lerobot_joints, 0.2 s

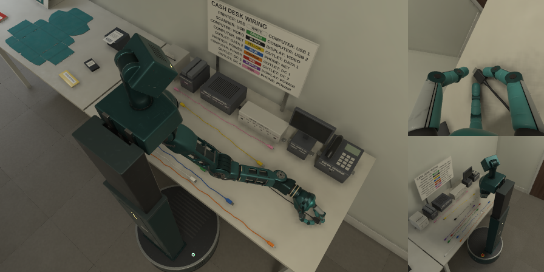R joints 59 31 50 79 34 104, 309 -610 22, -2 -74 -67, 2 67 -74, 32, tips 0 -25 153, 21 12 152, -21 12 152. Torso joints 621. Base. Camera -262 -474 1292, 41 34 -85, 62 -79 -3
{"j1.pos": 58.9, "j2.pos": 30.9, "j3.pos": 49.6, "j4.pos": 79.1, "j5.pos": 33.7, "j6.pos": 104.4, "grip.pos": 22, "thumb_x.pos": 0.0, "thumb_y.pos": -25.2, "thumb_z.pos": 152.9, "index_x.pos": 20.9, "index_y.pos": 12.0, "index_z.pos": 152.2, "middle_x.pos": -20.9, "middle_y.pos": 12.1, "middle_z.pos": 152.2, "t1.pos": 621.3, "forward.pos": 0.0, "left.pos": 0.0, "turn_left.pos": 0.0}

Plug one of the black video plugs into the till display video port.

{"j1.pos": 58.9, "j2.pos": 31.0, "j3.pos": 48.5, "j4.pos": 78.2, "j5.pos": 33.7, "j6.pos": 105.6, "grip.pos": 13, "thumb_x.pos": 0.0, "thumb_y.pos": -16.2, "thumb_z.pos": 151.9, "index_x.pos": 13.9, "index_y.pos": 8.1, "index_z.pos": 152.2, "middle_x.pos": -13.9, "middle_y.pos": 8.1, "middle_z.pos": 152.2, "t1.pos": 621.1, "forward.pos": -0.1, "left.pos": 0.0, "turn_left.pos": 0.0}
